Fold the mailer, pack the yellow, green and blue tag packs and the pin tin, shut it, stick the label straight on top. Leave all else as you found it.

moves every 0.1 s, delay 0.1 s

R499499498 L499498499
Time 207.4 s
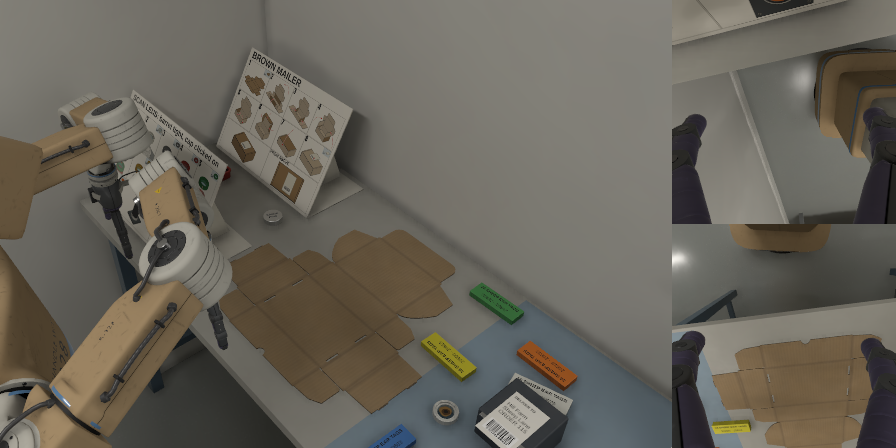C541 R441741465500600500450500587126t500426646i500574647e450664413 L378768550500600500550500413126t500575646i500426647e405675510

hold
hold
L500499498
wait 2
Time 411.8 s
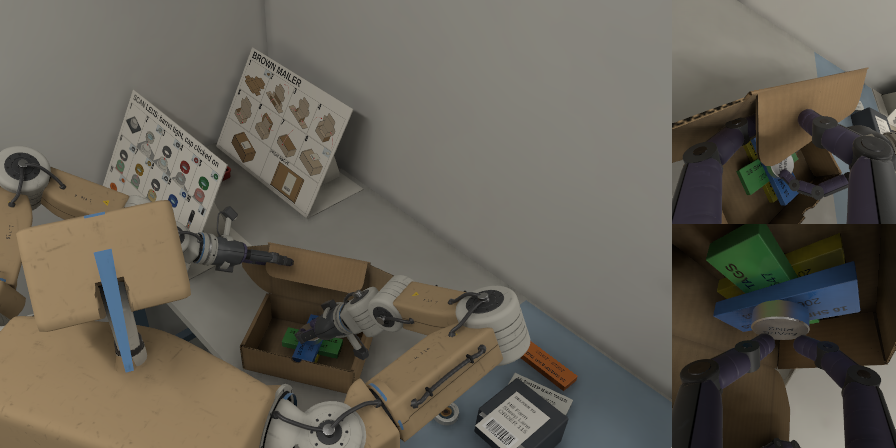C541 R486781491452573549429501429015t500484646i500516647e556703423 L472752509584547527553440440022t500520646i500482646e364691496

Rt500502500i500497500 L500500498496499500500t500513499i500485500
L501496496491498498500t500518499i500482500
L501493495488497497500t500519499
L499492496488497497500t500513499i500493500
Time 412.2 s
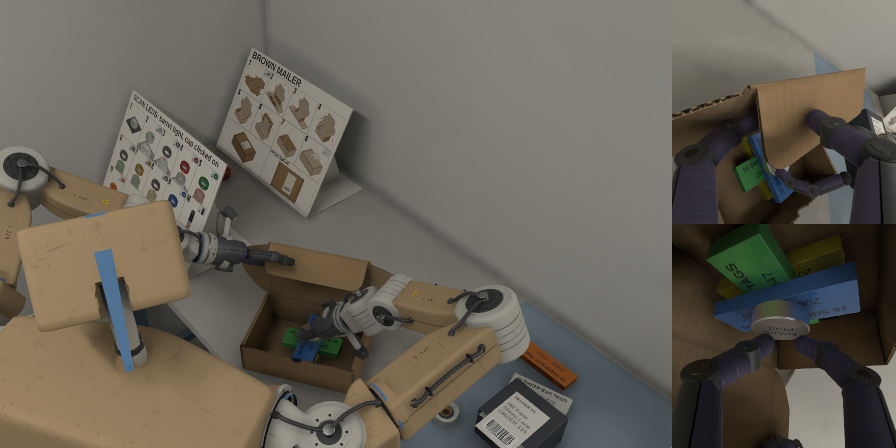C541 R486781491452573549429501429015t500484646i500516646e556703423 L472751508585547525553436444043t500530645i500471647e363691496

Ri500496500 L488489501481496496500
L473488508472495495500
L463488514467494495500t500496501
Rt500502501i500495500 L461490517465493495500t500494501e460509493
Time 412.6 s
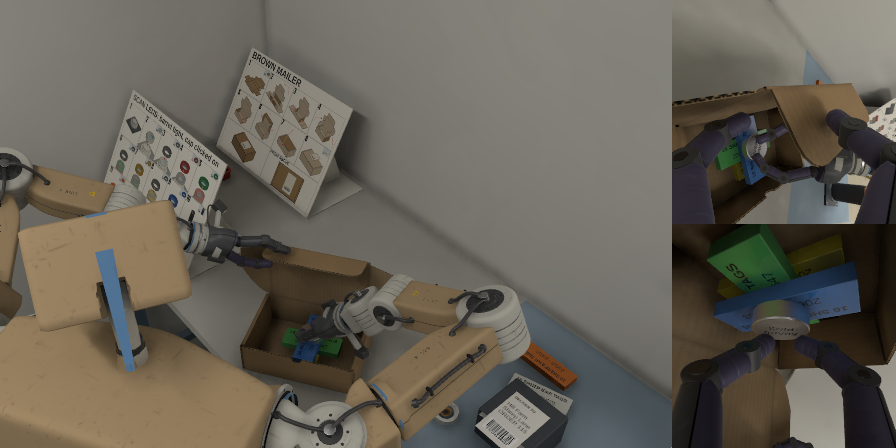C541 R486781491452573549429500429015t500484646i500516647e556703423 L466747509586548517551420469062t500543645i500464647e354692495

L463494519463491496500t500494501e467510493
L467498520463491498500e478510495
Rt500502500 L470501521464490500500
Ri500495499 L472502522465489501500
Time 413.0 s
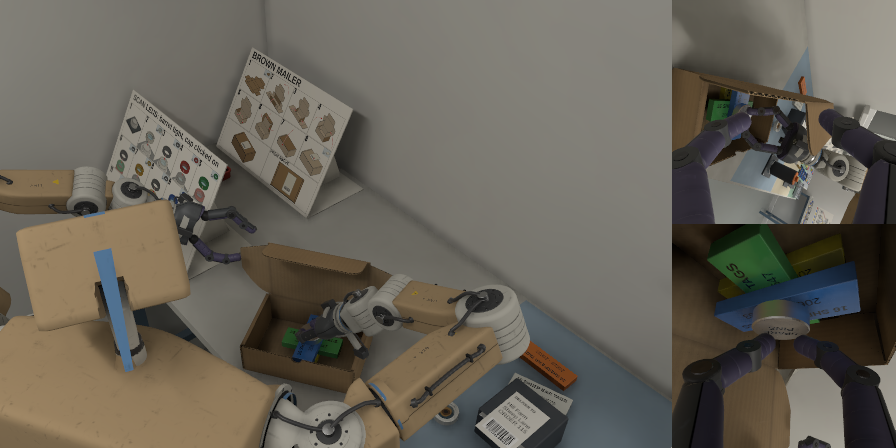C541 R486781491452573549429501429014t500485647i500516647e556703423 L450745517588548502547414522056t500537646i500464647e339696492

L481507521467487503500
L491513521468484507500
L503519521470482511500
L510522521472480514500
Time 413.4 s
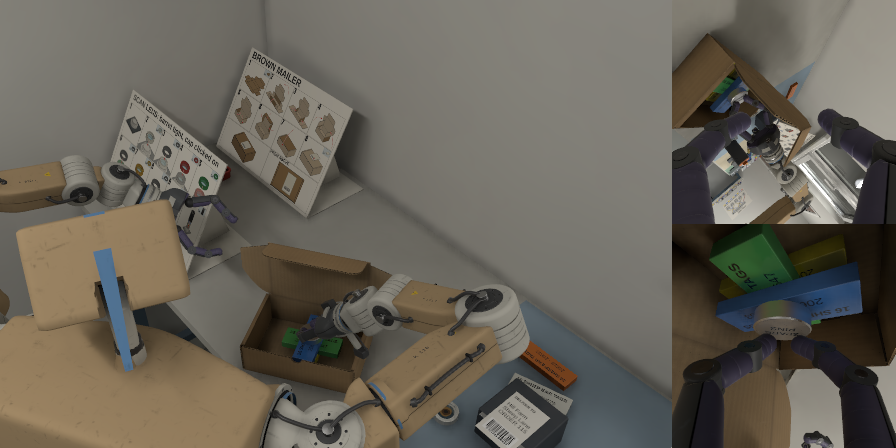C541 R486781491453573549429501429011t500486646i500513646e556703423 L441749526585551494541441570056t500536646i500464647e338700493

L512524521473479515500
Rt500500501i500499501 L513525521473479515500
Ri500500501 L511520517478483512500
Rt500499501i500501501 L508513511485488509500
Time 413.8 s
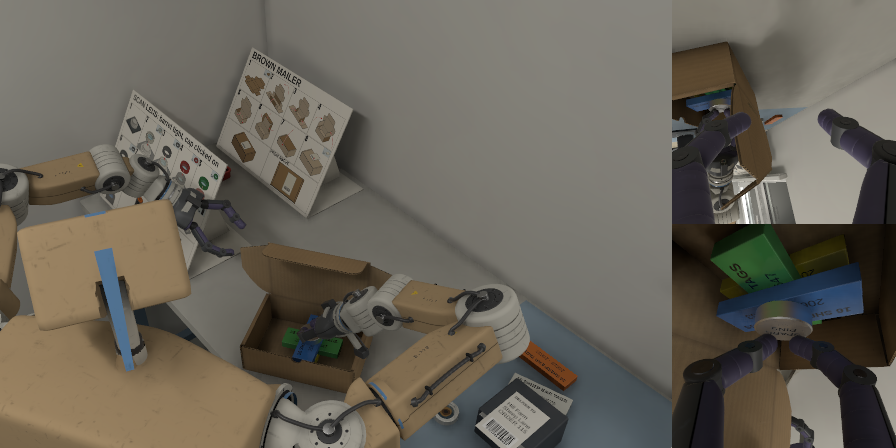C541 R486781492453573549429502429009t500486646i500512646e556703423 L446760536575566493523484596056t500536646i500464647e354701498

L504507506492493505500
Ri500502501
Rt500498501
Ri500503501
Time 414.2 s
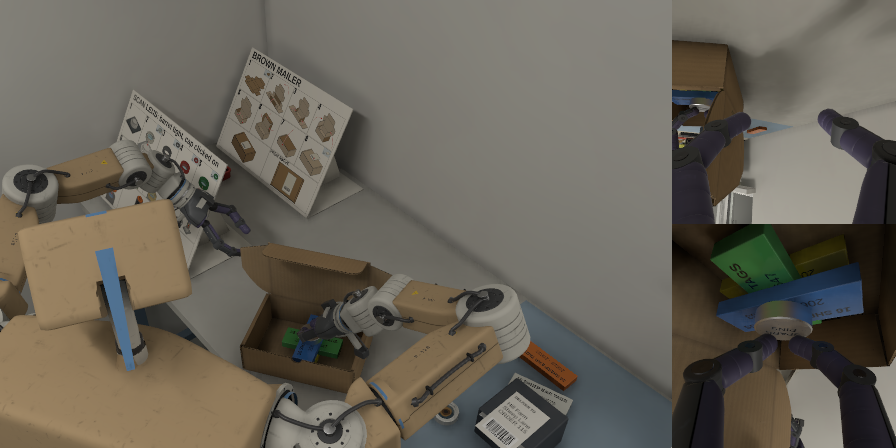C541 R486781491453573549429502429009t500486646i500512646e556703423 L448764539570570490512501599056t500536646i500464647e363703499

Ri500504501
Rt500498501i500504502
Rt500497501i500505502 L500499499
L500500501500500501500
Rt500497502i500506503
Rt500497502
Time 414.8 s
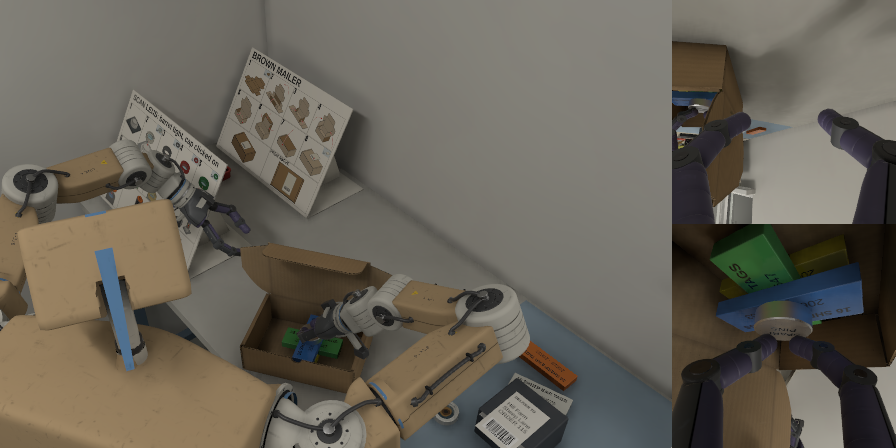C541 R486781491453573549429502429009t500486645i500512645e556703423 L448764540570571491512501599056t500536646i500464647e364703499

Ri500507503
Rt500496502i500508503
L501499498
Ri500509503 L506499496
L512498493
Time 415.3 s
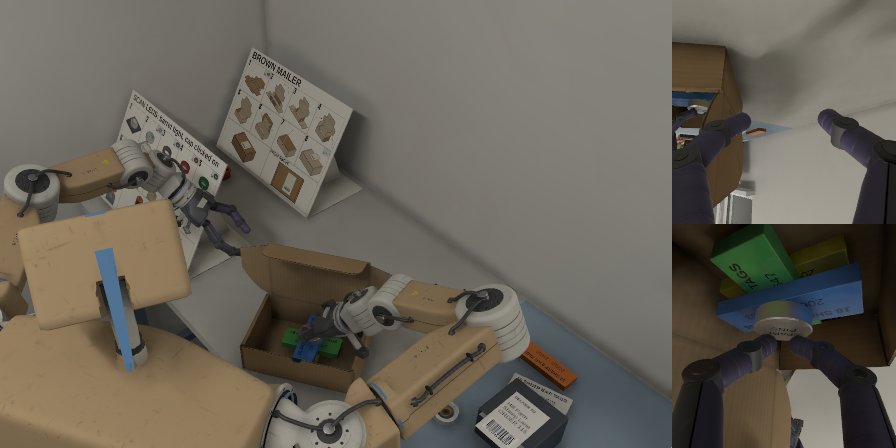C541 R486781491452573549429502429009t500486645i500512646e556703423 L448764540570571491512500599056t500536646i500464647e364703499

Rt500495503i500510504 L519497488501500499500
L520497482
Ri500511504 L510498475500501500500
Rt500494503 L500498471500503500500
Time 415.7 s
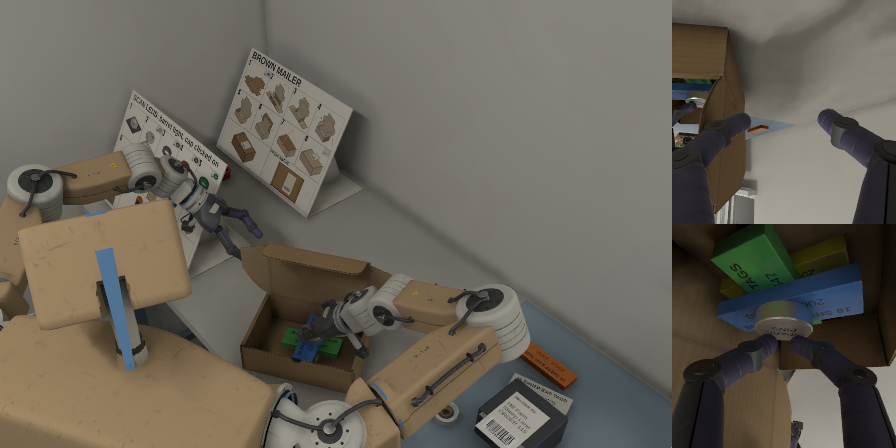C541 R486781492452573549429502429009t500487646i500512646e556703423 L456764534570571491513500599055t500536646i500464647e366703499

R500513495i500512504 L500498469500506500500
Rt500493503 L505499468500508500500e498495499
Ri500512503 L513499469500508500500
Ri500513503 L517499474500507500500
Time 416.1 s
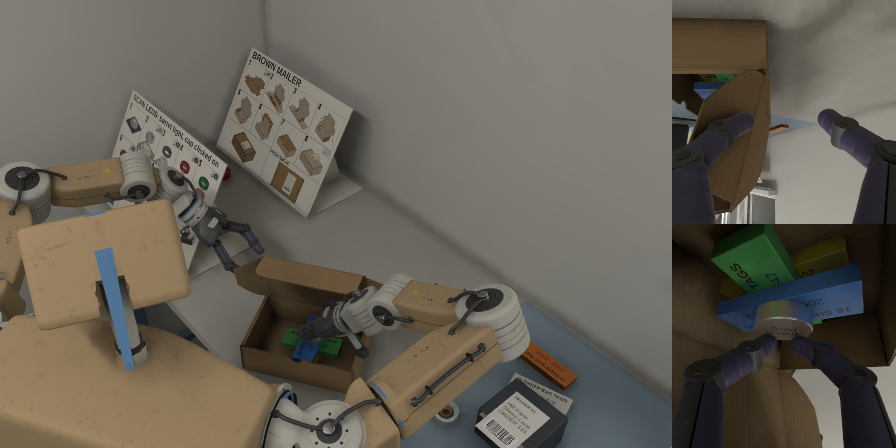C541 R486781491453573549429502429010t500487646i500513646e556703423 L456764521569571486521499598052t500536646i500467646e361701498

Rt500492502 L515499481499506500500i500496500
Rt500492503 L512498486499504500500i500493501
L507498492i500490501
Rt500492503 Li500491501
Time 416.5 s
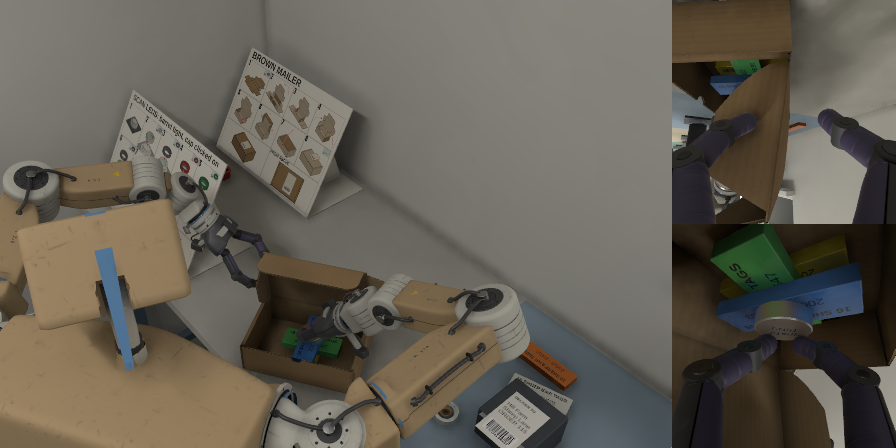C541 R486781491452573549429501429012t500486646i500515646e556703423 L461763514568571480528500596052t500536646i500468646e365700498

Rt500491503i500511504 Li500493501
hold
hold
L507499498t500495500i500503500
L514499497i500505500
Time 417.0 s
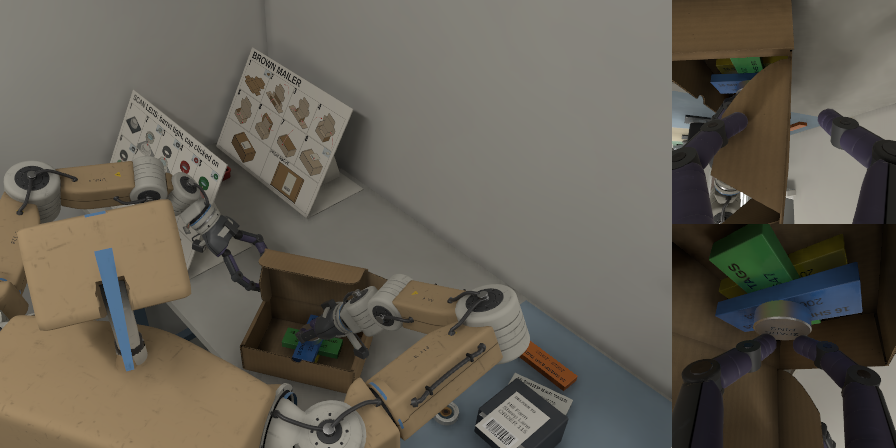C541 R486781491452573549429501429013t500485646i500515646e556703423 L462763514568571480528500596059t500536646i500461647e366701498

L516499497
Ri500510504 L515500497t500496500i500505500
Rt500491503 L514499498t500496500i500501500
L512499498t500496500
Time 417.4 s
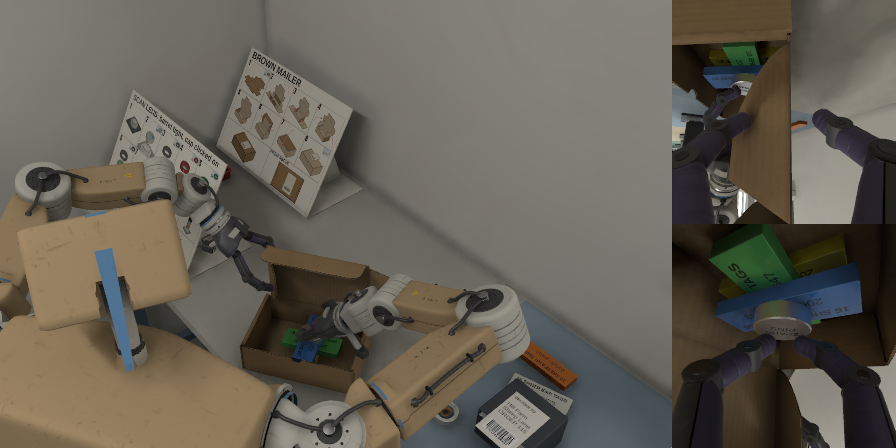C541 R486781491452573549429501429013t500485646i500515646e556703423 L468764513567571480529500596050t500531646i500465647e371701498

L511499499t500496500i500499500
L510499499t500496500
L507499499t500496500
Lt500496500
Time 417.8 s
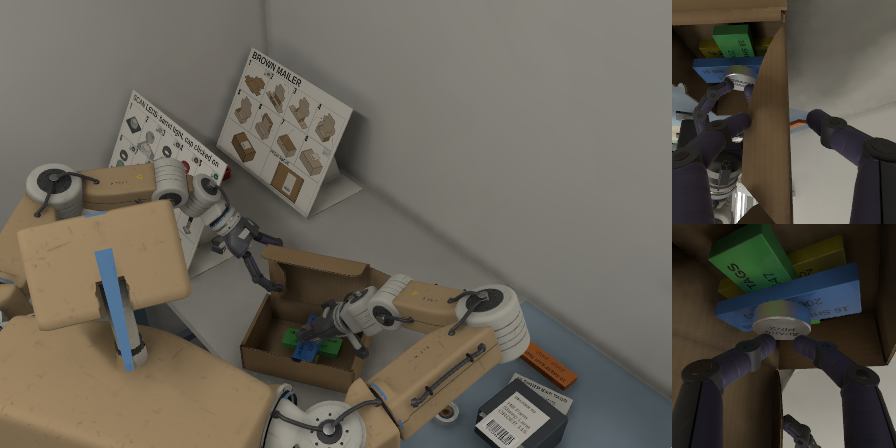C541 R486781491452573549429501429013t500485646i500515646e556703423 L472764512568571480529500596045t500526646i500465647e376702498

Lt500496500
Lt500496500
Lt500496500
Lt500496500
